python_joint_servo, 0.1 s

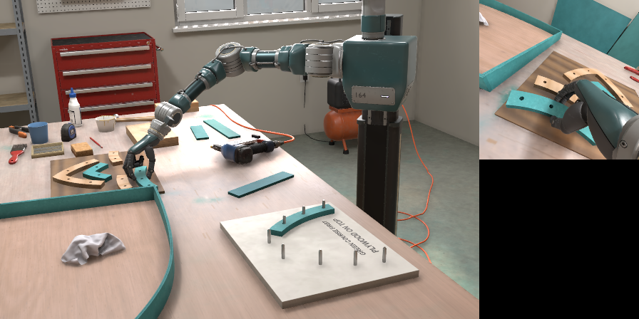R joints 97 98 -124 80 77 -21 47, 432 -651 28, 25 16 -95, 69 -72 6, 32, tips 15 27 124, 24 74 125, 6 74 125, -10 40 65, -21 40 59. Torso joints 642. Base. Camera 1893 429 684, -85 -42 -32, -43 90 -4
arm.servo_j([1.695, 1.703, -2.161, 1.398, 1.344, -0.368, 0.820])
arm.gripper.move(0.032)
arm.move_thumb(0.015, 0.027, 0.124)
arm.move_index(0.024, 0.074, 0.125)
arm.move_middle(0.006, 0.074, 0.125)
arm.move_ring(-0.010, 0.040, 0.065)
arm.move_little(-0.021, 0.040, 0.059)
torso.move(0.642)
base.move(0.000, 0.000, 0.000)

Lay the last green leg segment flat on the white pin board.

arm.gripper.move(0.016)
arm.move_thumb(0.017, 0.052, 0.116)
arm.move_index(0.022, 0.059, 0.123)
arm.move_middle(0.005, 0.061, 0.121)
arm.move_ring(-0.010, 0.040, 0.063)
arm.move_little(-0.021, 0.040, 0.056)
